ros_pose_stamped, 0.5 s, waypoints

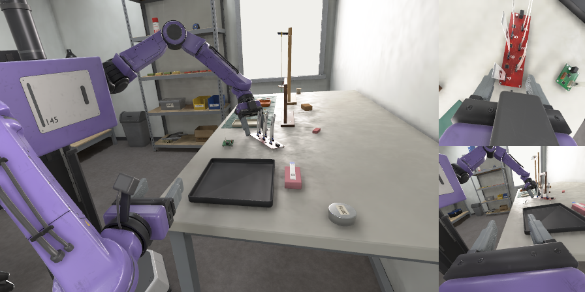R 526 -135 89, -26 97 0, 97 26 0, 66. L 580 428 21, 40 -45 -80, -75 -66 0, 66. Camera 816 -465 330, -39 85 -37, 92 38 -9
right_pose: {position: {x: 0.5265, y: -0.1351, z: 0.0886}, orientation: {x: -0.432, y: -0.561, z: -0.430, w: 0.560}}
right_gripper: {position: 0.0660}
left_pose: {position: {x: 0.5803, y: 0.4275, z: 0.0211}, orientation: {x: 0.863, y: -0.393, z: 0.288, w: 0.131}}
left_gripper: {position: 0.0660}

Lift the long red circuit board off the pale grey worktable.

right_pose: {position: {x: 0.5259, y: -0.1353, z: 0.0884}, orientation: {x: -0.435, y: -0.556, z: -0.432, w: 0.560}}
left_pose: {position: {x: 0.5804, y: 0.4267, z: 0.0181}, orientation: {x: 0.863, y: -0.395, z: 0.286, w: 0.134}}
left_gripper: {position: 0.0260}
